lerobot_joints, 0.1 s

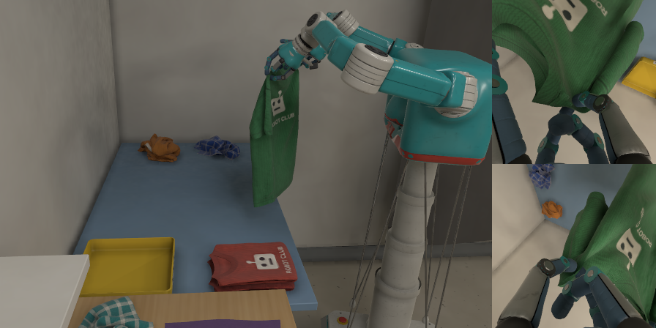R joints 105 31 -66 106 67 -113 18, 464 -62 527, 66 -24 -71, 35 94 1, 0, tips 0 -5 121, -17 0 79, 0 9 123, -98 0 106. L joints 92 56 -62 108 -109 74 -125, 542 122 527, 65 -25 -71, -67 25 -70, 1, tips 0 6 122, 99 0 106, 0 -8 122, 17 0 79. Torso joints 583. Base. Camera 446 1475 786, 11 -92 -38, -99 -13 4
{"right_j1.pos": 104.7, "right_j2.pos": 31.4, "right_j3.pos": -66.0, "right_j4.pos": 105.6, "right_j5.pos": 67.3, "right_j6.pos": -112.9, "right_j7.pos": 18.0, "right_grip.pos": 0, "right_thumb_x.pos": 0.0, "right_thumb_y.pos": -4.6, "right_thumb_z.pos": 120.9, "right_index_x.pos": -17.3, "right_index_y.pos": 0.0, "right_index_z.pos": 78.9, "right_middle_x.pos": 0.0, "right_middle_y.pos": 9.2, "right_middle_z.pos": 123.2, "right_ring_x.pos": -98.0, "right_ring_y.pos": 0.0, "right_ring_z.pos": 106.4, "left_j1.pos": 92.3, "left_j2.pos": 56.4, "left_j3.pos": -61.8, "left_j4.pos": 108.2, "left_j5.pos": -108.7, "left_j6.pos": 73.7, "left_j7.pos": -125.1, "left_grip.pos": 1, "left_thumb_x.pos": 0.0, "left_thumb_y.pos": 6.3, "left_thumb_z.pos": 121.7, "left_index_x.pos": 98.5, "left_index_y.pos": 0.0, "left_index_z.pos": 105.9, "left_middle_x.pos": 0.0, "left_middle_y.pos": -7.8, "left_middle_z.pos": 122.0, "left_ring_x.pos": 17.1, "left_ring_y.pos": 0.0, "left_ring_z.pos": 78.9, "t1.pos": 583.4, "forward.pos": 0.0, "left.pos": 0.0, "turn_left.pos": 0.0}

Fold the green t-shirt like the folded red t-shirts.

{"right_j1.pos": 104.6, "right_j2.pos": 31.5, "right_j3.pos": -66.0, "right_j4.pos": 105.7, "right_j5.pos": 67.4, "right_j6.pos": -113.0, "right_j7.pos": 18.0, "right_grip.pos": 0, "right_thumb_x.pos": 0.0, "right_thumb_y.pos": 1.7, "right_thumb_z.pos": 116.7, "right_index_x.pos": -17.3, "right_index_y.pos": 0.0, "right_index_z.pos": 79.5, "right_middle_x.pos": 0.0, "right_middle_y.pos": 2.4, "right_middle_z.pos": 120.0, "right_ring_x.pos": -97.8, "right_ring_y.pos": 0.0, "right_ring_z.pos": 106.4, "left_j1.pos": 92.4, "left_j2.pos": 56.2, "left_j3.pos": -61.8, "left_j4.pos": 108.2, "left_j5.pos": -108.8, "left_j6.pos": 73.8, "left_j7.pos": -124.9, "left_grip.pos": 0, "left_thumb_x.pos": 0.0, "left_thumb_y.pos": 1.6, "left_thumb_z.pos": 119.6, "left_index_x.pos": 97.9, "left_index_y.pos": 0.0, "left_index_z.pos": 105.7, "left_middle_x.pos": 0.0, "left_middle_y.pos": 0.9, "left_middle_z.pos": 117.1, "left_ring_x.pos": 17.1, "left_ring_y.pos": 0.0, "left_ring_z.pos": 79.5, "t1.pos": 583.4, "forward.pos": 1.2, "left.pos": 5.6, "turn_left.pos": -6.9}
